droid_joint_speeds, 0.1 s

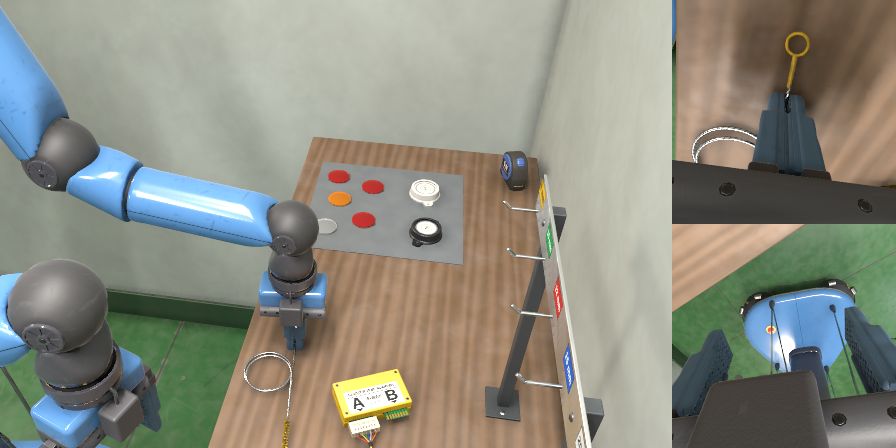R joints -28 21 90 0 -111 28, 500 8 182, 0 0 -100, 0 -100 0, 94. L joints 18 15 68 0 -83 -83, 501 356 12, 1 0 -100, 90 43 1, 3. Torso joints 787. Camera 870 -214 799, -36 68 -63, 88 48 2

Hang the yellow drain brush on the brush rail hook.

[0.00, -0.01, 0.03, 0.00, -0.01, 0.00, 0.00, 0.00, -0.02, 0.03, 0.00, -0.01, 0.00, 1.00, 0.000]
